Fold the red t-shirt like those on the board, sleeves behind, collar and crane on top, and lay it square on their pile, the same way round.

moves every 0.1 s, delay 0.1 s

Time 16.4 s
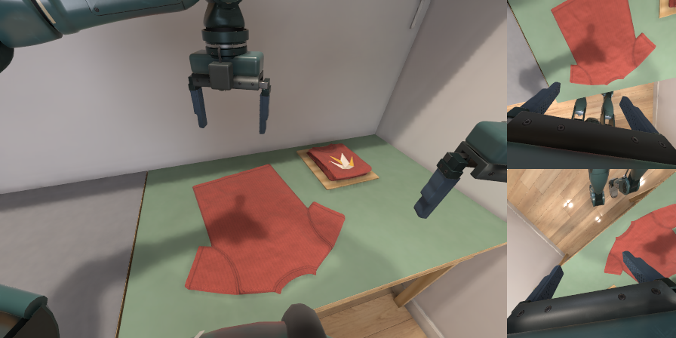C539 R571558293501600500402501519110e626517243 L488549342501600500598499480110e421505310 E511539

B504505493
hold
hold
hold
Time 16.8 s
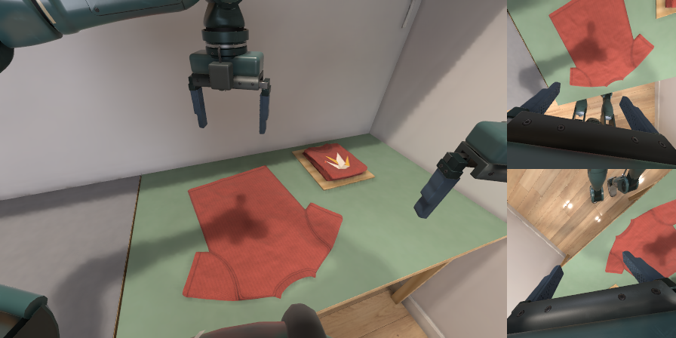C539 R571558293501600500402501519110e626517243 L488549342501600500598499480110e421505309 E511539

hold
hold
R500501500 L500501500
R500505500e500505500 L500505500e500505500
R500511500e500511500 L500511500e500511500
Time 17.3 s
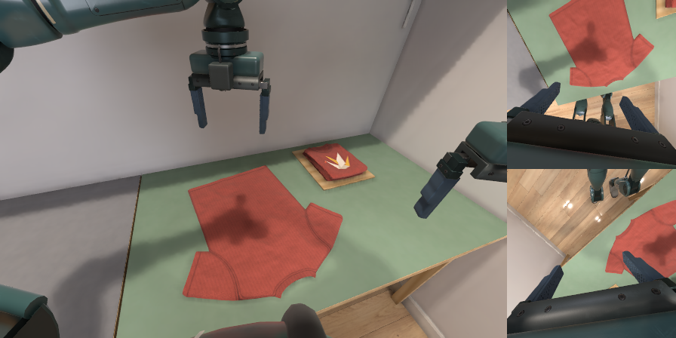C539 R571559293501600500402501519110e626517243 L488549342501600500598499480110e420506309 E511539

R500517500e500517500 L500517500e500517500
R500522500e500521500 L500522500e500521500
R500526500e501524500 L500526500e499524501
R500524500e500522500 L500524500e499522501
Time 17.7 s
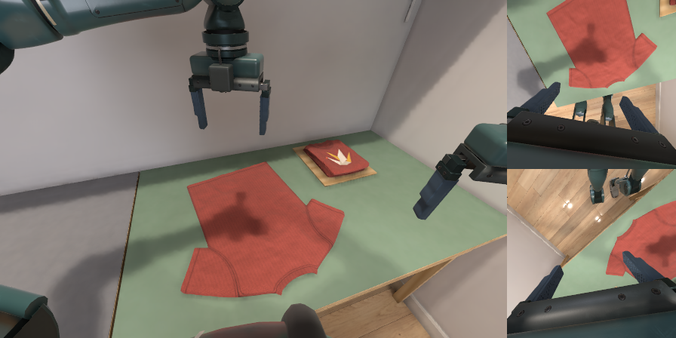C539 R571559293501600500402501519110e626518243 L488550342501600500598499480110e420507310 E511539

R500520500e500520500 L500520500e500520500
R500519500e500520500 L500519500e500520500
R500520500e500520500 L500520500e500520500
R500521500e500520500 L500521500e500520500
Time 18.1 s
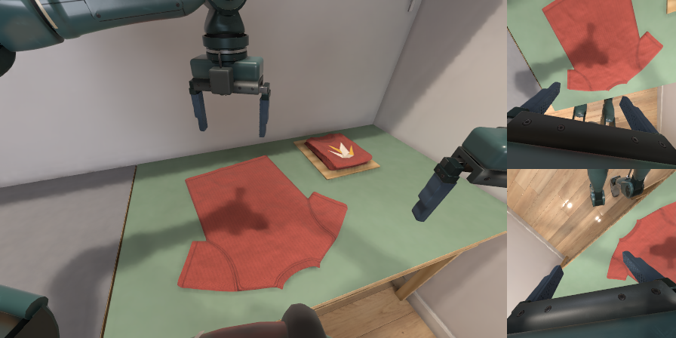C539 R571560293501600500402501519110e626518243 L488550342501600500598499480110e420507310 E511539

R500521500e500520500 L500520500e500520500
R500518500e500519500 L500518500e500519500
R500518500e500519500 L500518500e500519500
R500519500e500519500 L500520500e500519500
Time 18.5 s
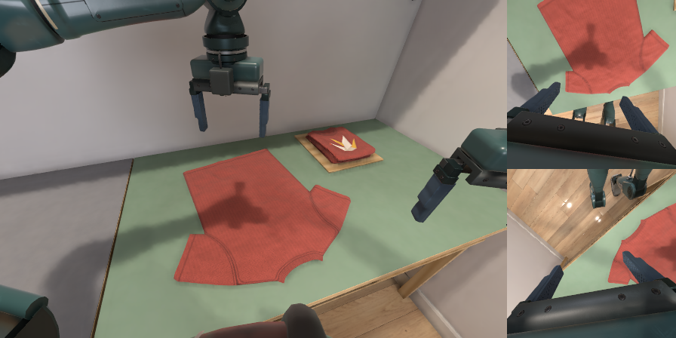C539 R571560293501600500402501519110e626518243 L488551342501600500598499480110e420507310 E511539

R500519500e500519500 L500519500e500519500
R500519500e500519500 L500518500e500519500
R500518500e500519500 L500518500e500519500
R500517500e499518500 L500517500e501518499
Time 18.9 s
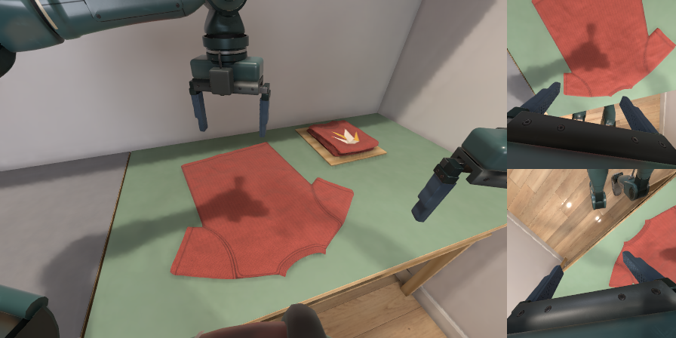C539 R571560293501600500402501519110e626518243 L488550342501600500598499480110e420507310 E511539

R500512500e499516500 L500512500e502516499
R500506500e499509500 L500506500e501509499
hold
hold
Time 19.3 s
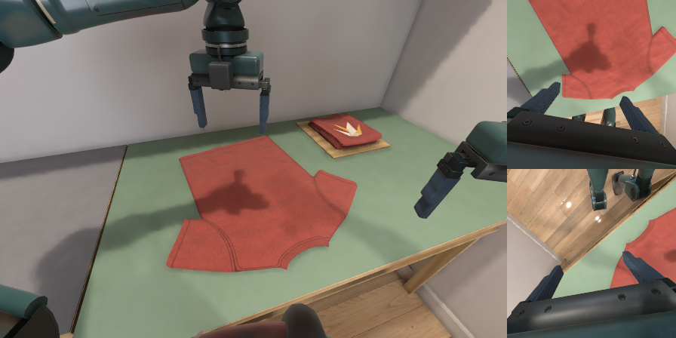C539 R571558293501600500402501519110e626516243 L488548342501600500598499480110e420505309 E511539

hold
hold
R490503510500502500460 L493505507500502500460
R480504519500504500460 L485508515501504499460
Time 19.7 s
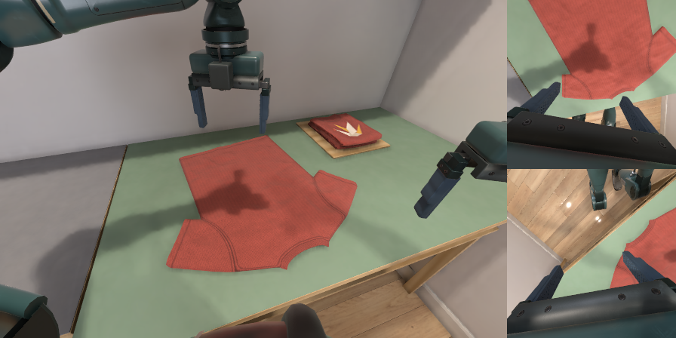C539 R571558294501600500402501520110e625516245 L488549342501600500598499479110e420506309 E511539

R472506524499506500460 L480511520501505498460
R469507524499506501460 L479512521502506499460
R467507524500506501460 L479513522502507499460
R464507524500507501463e474489533 L478513524502507498462
